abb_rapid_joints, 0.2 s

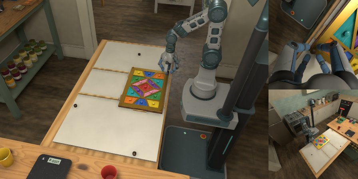R joints 97 -94 -1 139 0 42 6, 291 -175 900, 0 0 -100, 99 -15 0, 34, tips 0 -27 157, 27 0 157, 0 26 157, -26 0 157. Torso joints 573. Base. Camera 242 1056 1894, 16 -70 -70, -98 -22 0
MoveAbsJ [96.6,-94.3,-1.2,138.7,0.0,42.4,6.1], vmax, fine, tool0;
g_MoveTo 34.3;
Set_thumb [0.0,-27.1,156.9];
Set_index [26.6,0.0,157.0];
Set_middle [0.0,26.2,157.1];
Set_ring [-26.2,0.0,157.2];
Set_torso [573.4];
Set_base [0.0,0.0,0.0];

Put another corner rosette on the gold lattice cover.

MoveAbsJ [96.6,-94.3,-1.7,138.5,0.0,43.2,6.1], vmax, fine, tool0;
g_MoveTo 35.6;
Set_thumb [0.0,-27.0,156.8];
Set_index [27.6,0.0,157.2];
Set_middle [0.0,27.9,157.1];
Set_ring [-27.6,0.0,157.2];
